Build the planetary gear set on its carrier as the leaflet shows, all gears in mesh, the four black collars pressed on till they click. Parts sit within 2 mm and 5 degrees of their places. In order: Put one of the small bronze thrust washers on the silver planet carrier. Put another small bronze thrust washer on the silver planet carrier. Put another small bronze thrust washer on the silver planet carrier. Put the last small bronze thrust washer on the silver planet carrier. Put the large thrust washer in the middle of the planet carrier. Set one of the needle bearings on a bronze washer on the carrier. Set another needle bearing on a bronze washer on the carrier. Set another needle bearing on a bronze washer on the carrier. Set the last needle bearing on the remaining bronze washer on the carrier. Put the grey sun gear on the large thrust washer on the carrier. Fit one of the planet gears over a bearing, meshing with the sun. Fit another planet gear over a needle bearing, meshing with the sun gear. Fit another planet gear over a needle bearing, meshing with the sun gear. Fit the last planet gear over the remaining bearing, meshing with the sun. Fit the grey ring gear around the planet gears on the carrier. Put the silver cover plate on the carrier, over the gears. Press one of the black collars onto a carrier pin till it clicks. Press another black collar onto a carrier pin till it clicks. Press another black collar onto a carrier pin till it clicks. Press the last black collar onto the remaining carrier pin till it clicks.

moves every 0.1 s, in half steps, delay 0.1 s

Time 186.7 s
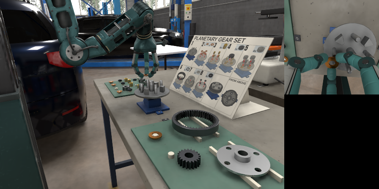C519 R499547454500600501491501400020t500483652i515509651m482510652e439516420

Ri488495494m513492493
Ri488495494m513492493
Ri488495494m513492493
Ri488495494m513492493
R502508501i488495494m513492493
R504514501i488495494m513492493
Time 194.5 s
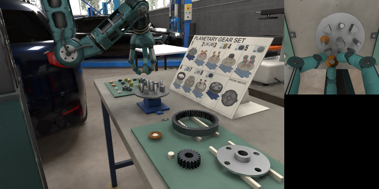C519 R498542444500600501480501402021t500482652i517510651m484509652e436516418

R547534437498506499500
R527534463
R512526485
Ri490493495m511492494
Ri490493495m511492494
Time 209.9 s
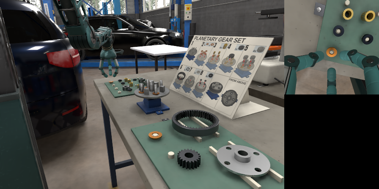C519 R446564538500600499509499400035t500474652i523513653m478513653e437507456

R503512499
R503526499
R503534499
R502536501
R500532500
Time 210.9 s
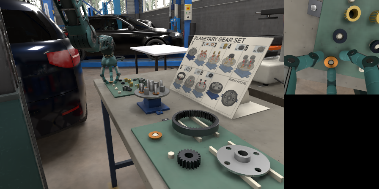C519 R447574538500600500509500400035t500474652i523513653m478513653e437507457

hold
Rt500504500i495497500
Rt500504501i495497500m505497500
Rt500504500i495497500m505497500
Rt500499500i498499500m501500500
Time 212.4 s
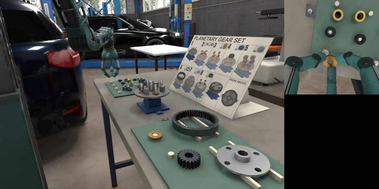C519 R450562534500600501505501400020t500480653i515508652m485509652e437509453

R557444421498526499500
R561456416498526499500i489493495m512492494
R563466412498526499500m511492494
R563472411497526501500t500512495i490493495m511492494
R564476409497526501500i489492494m511492494
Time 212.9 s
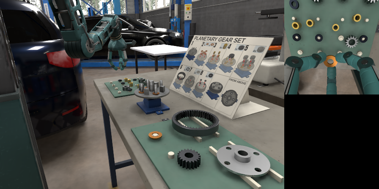C519 R465549513500600501482501402020t500480652i515509652m485509652e438514438

R566480409498526499500i489492494m511491494
R566484409498526499500i489492494m511491494
R566488409498526499500i489492494m511491494
R567492408498526499500i489492494m511491494
R567494408498526499500i489492494m511491494
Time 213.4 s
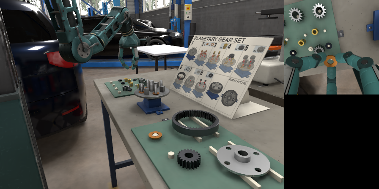C519 R482545489500600501459501409020t500480652i515509652m485509652e438516427

R566496409498526499500i489492494m511491494
R566500409498526499500i489492494m511491494
R567504408498526499500i490491494m511491494
R567506408498526499500i490491494m510491494
R563510411498524499500i490491494m510491494
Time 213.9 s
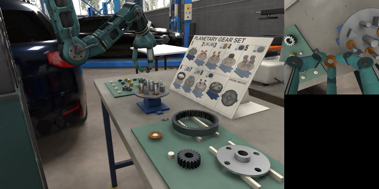C519 R500544464500600501438501421020t500480652i515509652m485509652e437516421

R562516414498518499500t500512494i490491494m510490494
R551522432498512499500i490491494m510490494
R533524457i490491494m510490494
R514518480i490491494m510490494
R505508493i490491494m510490494
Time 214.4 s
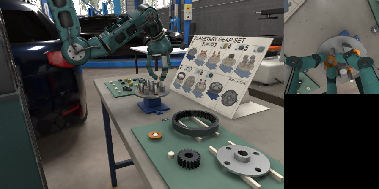C519 R512549447499600501429500429020t500480652i515509652m485509652e441516420

R500502500498502499500i490491494m510490494
Ri490491494m510490494
Ri490491494m510490494
R501502498i490491494m510490494
R499504497i490491494m510490494
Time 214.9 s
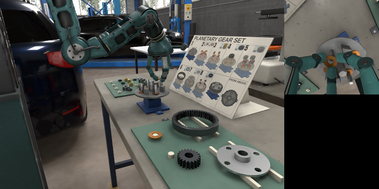C519 R513550447500600500429500430020t500480652i515509652m485509652e441516420

R498508499i490491494m510490494
R498512499i490491494m510490494
R500514500i490491494m510490494
R500512500i490491494m510490494
R500508500i490491494m510490494
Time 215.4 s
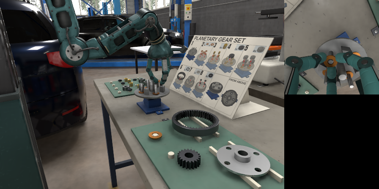C519 R512552446500600500429500430020t500480652i515509652m485509652e440516419

Ri491491494m509490494
Ri491491494m509490494
Ri491491494m509490494
Ri491491494m509490494
Rt500506497i495495497m505495497
Rt500499500i500500501m501500500
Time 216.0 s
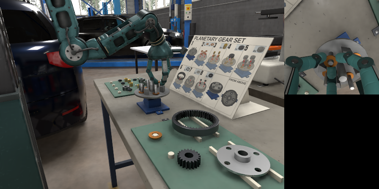C519 R512553446500600500429500430020t500480652i515509652m485509652e439516419

Ri501500500m499500500
Rt500499500i501501500m499501500
Rt500498500i502501499m498501500
Rt500498500m498501500
Rt500497500i503502500m497502500
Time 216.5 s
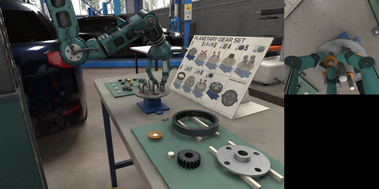C519 R512553446500600500429500430025t500477652i517510652m483510652e439516419

Rt500499500i504502500m496502500
hold
hold
R500496500
R500490500
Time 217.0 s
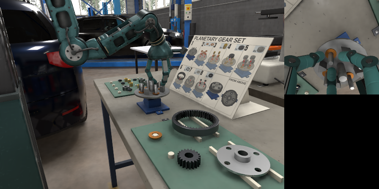C519 R512553446500600500429500430032t500475652i521512652m479512652e439516419

R500488500t500499500
R500488500
R500490500
R500494500
hold
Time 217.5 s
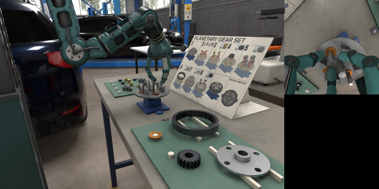C519 R512550446500600500429500430033t500475652i521512652m479512652e440516419

hold
R499484491t500497500i503502500m497502500
R496468477t500493500i507504500m493504500
R491462445
R485464415
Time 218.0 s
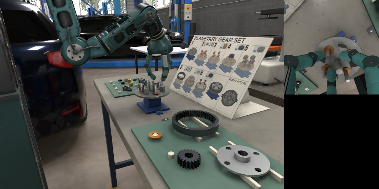C519 R512547444500600500429500430039t500472652i524514652m476514652e440516419

R481474397
R481486390
R479496390
R479504390
R481512390
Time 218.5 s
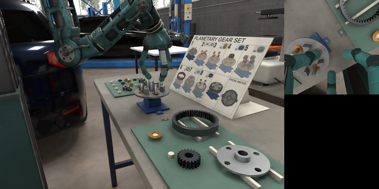C519 R508541418500600501429501430048t500468652i528516652m472516653e439516416

R481518390
R481526392
R483536397
R486552412
R488560429
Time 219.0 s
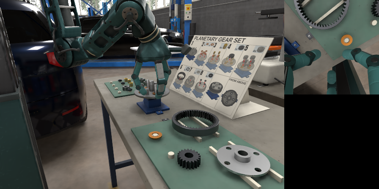C519 R503547389500600501429501430048t500468652i528516652m472516653e440516411

R491554456
R496540482
R500522496
hold
hold
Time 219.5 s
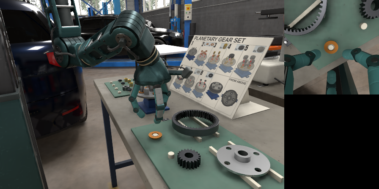C519 R501559379500600500429500430048t500468652i528516652m472516653e440516409

hold
R502512501
R502524501
R504532501
R504538501
